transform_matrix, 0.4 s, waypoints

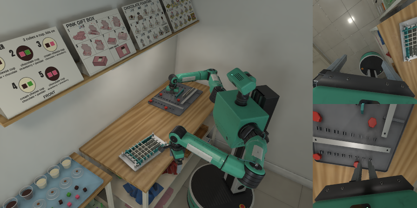R 315 -608 105, 0 1 -100, -88 47 0, 19. L 587 273 320, 0 0 -100, 0 -100 0, 110. Base. Camera 917 1061 1329, -21 -78 -59, -97 25 2
right matrix: -0.469 -0.883 0.001 0.315 -0.883 0.469 0.012 -0.608 -0.011 0.005 -1.000 0.105; gripper: 0.019
left matrix: 1.000 0.000 -0.002 0.587 0.000 -1.000 0.000 0.273 -0.002 0.000 -1.000 0.320; gripper: 0.110
base: 0.000 0.000 0.000

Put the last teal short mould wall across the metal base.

right matrix: -0.638 -0.770 -0.005 0.223 -0.770 0.638 0.003 -0.724 0.001 0.005 -1.000 0.102
